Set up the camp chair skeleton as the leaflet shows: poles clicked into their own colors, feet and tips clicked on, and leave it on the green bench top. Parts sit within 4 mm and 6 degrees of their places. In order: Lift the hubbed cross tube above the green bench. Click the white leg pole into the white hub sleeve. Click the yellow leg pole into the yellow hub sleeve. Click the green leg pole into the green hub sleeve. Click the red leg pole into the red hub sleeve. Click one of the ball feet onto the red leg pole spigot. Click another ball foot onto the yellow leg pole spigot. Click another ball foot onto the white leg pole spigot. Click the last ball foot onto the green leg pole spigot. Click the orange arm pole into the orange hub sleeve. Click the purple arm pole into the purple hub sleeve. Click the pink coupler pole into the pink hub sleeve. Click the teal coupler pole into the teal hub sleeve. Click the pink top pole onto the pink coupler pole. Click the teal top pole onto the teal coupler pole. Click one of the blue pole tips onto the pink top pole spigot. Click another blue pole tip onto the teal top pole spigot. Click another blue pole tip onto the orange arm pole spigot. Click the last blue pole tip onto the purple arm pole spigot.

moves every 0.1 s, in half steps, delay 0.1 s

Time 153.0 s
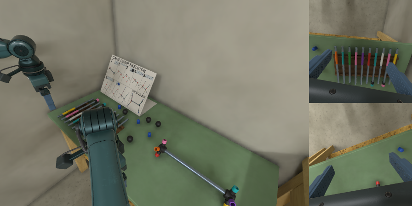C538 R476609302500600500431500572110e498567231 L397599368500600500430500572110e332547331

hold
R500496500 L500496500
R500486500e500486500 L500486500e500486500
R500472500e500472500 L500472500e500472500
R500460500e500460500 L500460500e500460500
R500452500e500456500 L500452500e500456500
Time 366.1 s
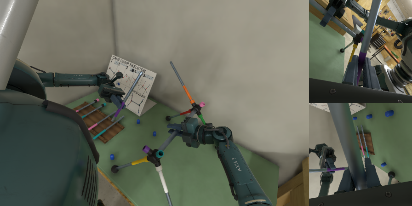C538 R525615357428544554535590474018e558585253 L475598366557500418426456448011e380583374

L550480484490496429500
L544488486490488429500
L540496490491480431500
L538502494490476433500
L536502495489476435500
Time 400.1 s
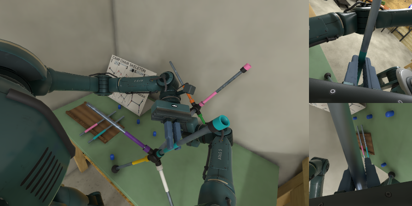C538 R525615357428544554535590474018e528579264 L518582306505537407404475485011e450585386

L498512504
hold
L501502503
hold
hold
L499504502
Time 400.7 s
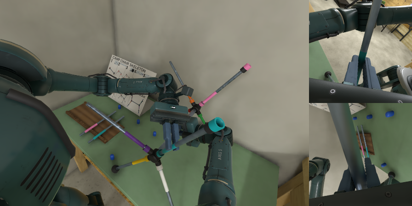C538 R525615357428544554535590474018e528579264 L517583307505537407404475485011e449586386

L498510504
L497518507
L495524511
L493526510
L493526510503502499500
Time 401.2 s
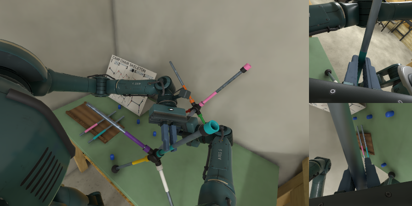C538 R525615357428544554535590474018e528579264 L516587308505536407404475485011e447588386

L493528510
R501514498 L495530511
L495526511
L496522509
hold
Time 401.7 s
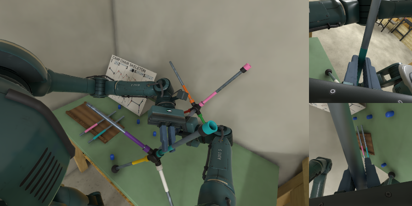C538 R525615357428544554535590474018e528579264 L516588309505536407404476486011e445589386

hold
L497514505
L501508503
L502502501504500502500
L503496499502500501517
hold
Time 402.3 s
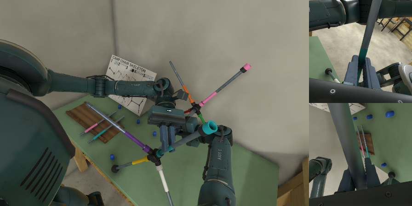C538 R525615357428544554535590474018e528579264 L516588309505537407404475485012e446588386

L503496499
hold
L504500502
L501496512
L500492524
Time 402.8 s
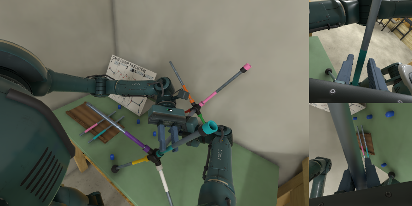C538 R525615357428544554535590474018e528579264 L516587309505537407404475485028e446588387

L497490543501498503500
L490494557503492508500
L475514568508480521500
L460540570513468533500
L449560571516458541500
